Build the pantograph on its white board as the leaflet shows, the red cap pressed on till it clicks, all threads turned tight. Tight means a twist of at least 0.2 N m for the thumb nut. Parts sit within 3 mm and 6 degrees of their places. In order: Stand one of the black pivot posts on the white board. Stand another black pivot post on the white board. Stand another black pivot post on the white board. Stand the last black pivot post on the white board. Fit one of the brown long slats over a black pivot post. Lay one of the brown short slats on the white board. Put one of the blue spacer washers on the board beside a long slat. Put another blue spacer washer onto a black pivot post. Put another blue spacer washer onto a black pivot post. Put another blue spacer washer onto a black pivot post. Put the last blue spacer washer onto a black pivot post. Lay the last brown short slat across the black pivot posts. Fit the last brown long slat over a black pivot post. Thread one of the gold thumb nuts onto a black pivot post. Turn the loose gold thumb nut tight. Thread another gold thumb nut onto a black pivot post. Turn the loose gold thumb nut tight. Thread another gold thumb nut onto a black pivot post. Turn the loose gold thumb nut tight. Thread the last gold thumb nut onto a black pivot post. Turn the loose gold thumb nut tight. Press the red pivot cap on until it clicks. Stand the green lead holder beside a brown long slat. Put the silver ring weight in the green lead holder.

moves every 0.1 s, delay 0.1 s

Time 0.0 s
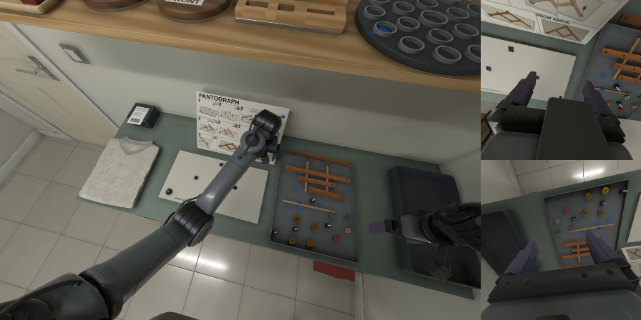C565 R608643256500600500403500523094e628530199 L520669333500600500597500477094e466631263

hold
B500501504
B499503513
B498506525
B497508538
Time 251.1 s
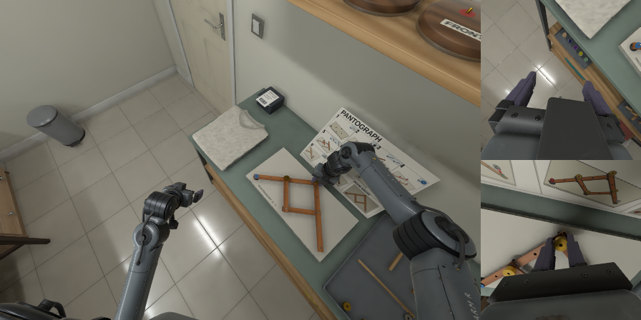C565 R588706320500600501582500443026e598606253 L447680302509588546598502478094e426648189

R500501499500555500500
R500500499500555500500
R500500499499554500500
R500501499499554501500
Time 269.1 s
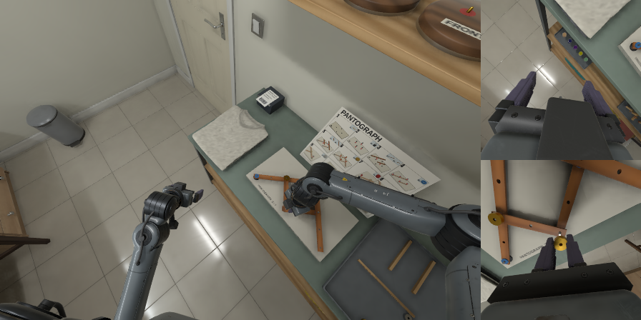C565 R550694288500600500542500409024e605591254 L447680302509588546598502478094e426648189

R501500500500450500500
R500500500500450500500
R500500500500450500500
R500500500500449500500e496486507
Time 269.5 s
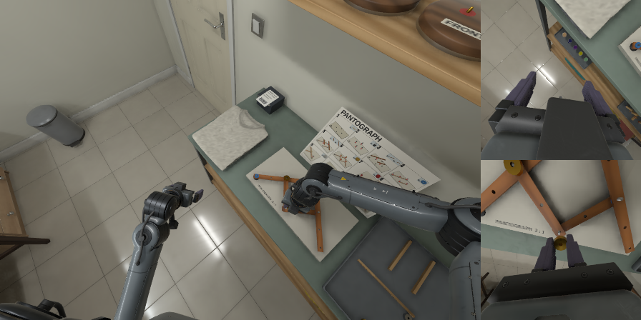C565 R550694288500600500593500464024e604587257 L447680302509588546598502478094e426648189

R500500500500449500500
R500499500500450500500
R500499500500450500500
R500500500500450500500
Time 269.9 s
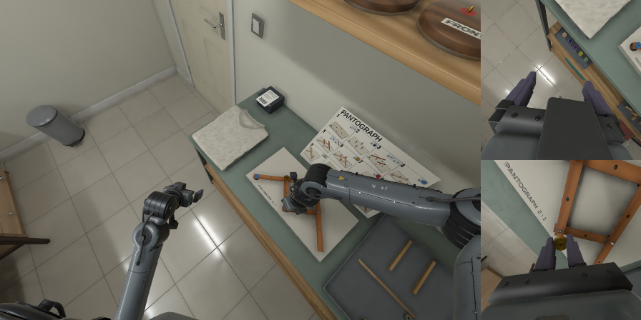C565 R550694288500600500592500539024e602581259 L447679302509588546598502478094e426648189

R500500500500453500500e498496502
R500500500500471501500
hold
R500499500500499500500
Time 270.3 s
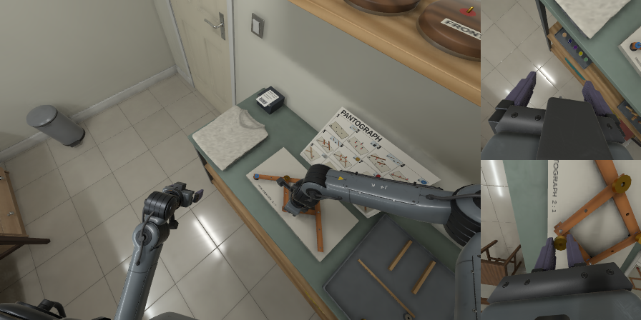C565 R550694288500600500558500581024e601579260 L447680302509588546598502478094e426648189

hold
hold
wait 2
R499505501500492500500
R498511502500484500500
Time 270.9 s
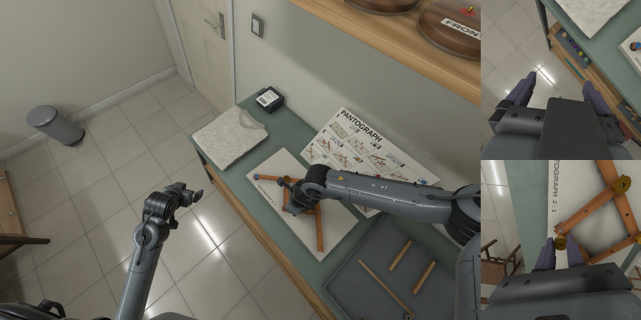C565 R550694288500600500558500581024e601579261 L447680302509588546598502478094e426648189

R498515502500481500500e492509504
R499517501500481500500e497516499
R500514499500481500500e498512499
R500509499500481500500e497504501
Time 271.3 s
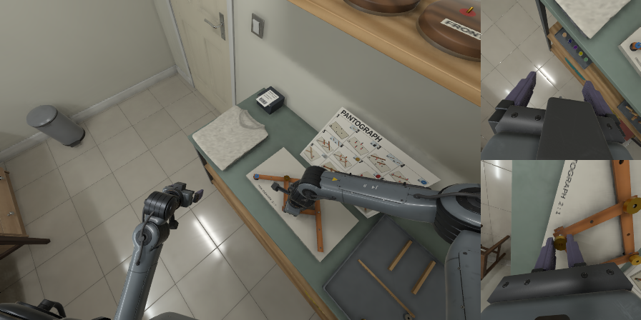C565 R549700289500600500534500594024e599583261 L447680302509588546598502478094e426648189

R500505501501482500500e497504501
R500505501500482500500e501506498
R500506499500481500500e501506498
R500506499500483500500
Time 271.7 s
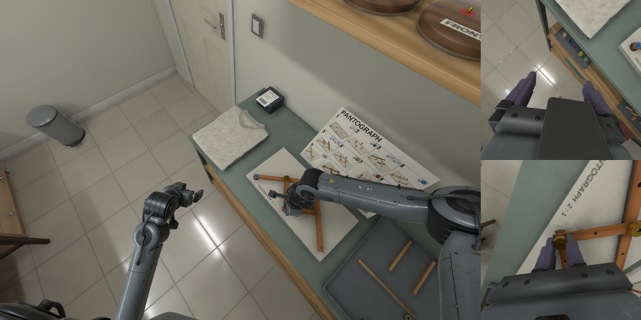C565 R549704289500600500506500600024e598586261 L447680302509588546598502478094e426648189

R500503500500490500500
R500501500500496500500
hold
hold
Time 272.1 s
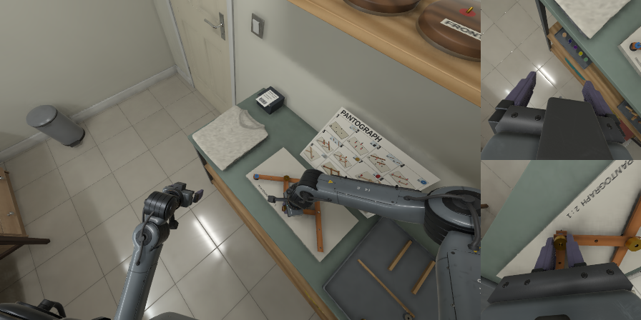C565 R549705288500600500489500599024e598586262 L447680302509588546598502478094e426648189

R500501500500523500500
R500501500500546500500
R500501500500553500500
R500501500500553500500
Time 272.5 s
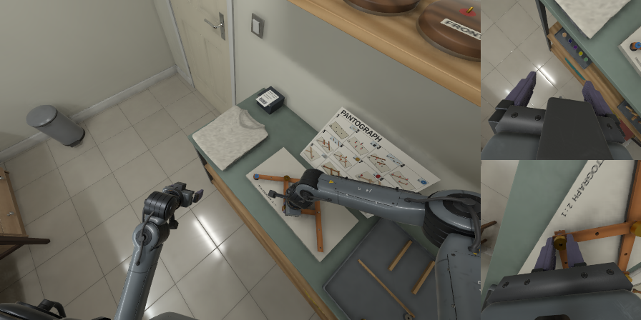C565 R549705289500600500522500598024e599589260 L447680302509588546598502478094e426648189

R500501500500554500500
R500501500501554500500
R500501500501554500500
R500501501500554500500e503512492
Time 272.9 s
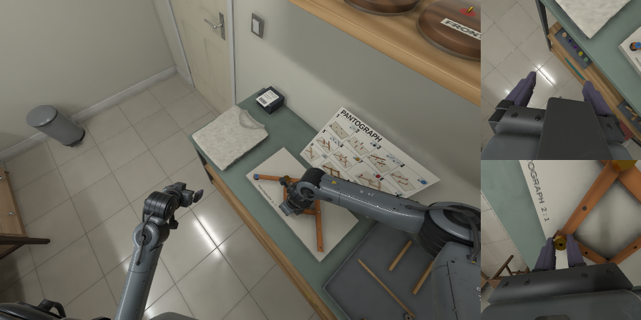C565 R549705288500600500585500552024e602595256 L447680302509588546598502478094e426648189

R500501501500554500500
R501501501500554500500
R501501500501554500500
R501501500501554500500
